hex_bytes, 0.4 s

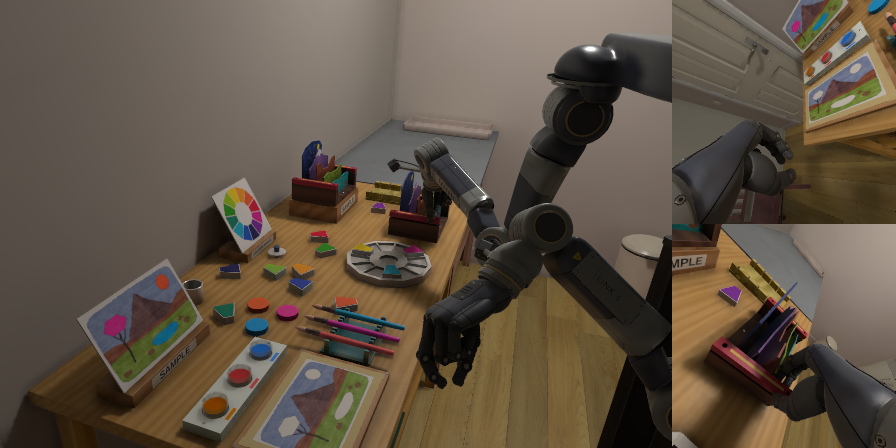R 285 548 1301, 8 100 -3, 33 0 94, 13, tips 16 33 124, 24 61 125, 7 60 125, -10 43 55, -22 42 51. L 171 467 552, -3 92 -39, 98 10 16, 12, tips 15 -33 125, 23 -60 126, 6 -61 125, -10 -40 66, -22 -39 60. Base. Camera 621, 1 41 91, 100 -4 0

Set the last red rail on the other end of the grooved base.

80480381D800800800FEA800800800800800800800800800800800800800800800800800800800800800DEA800800800800800800800800800800800800800800800800800800
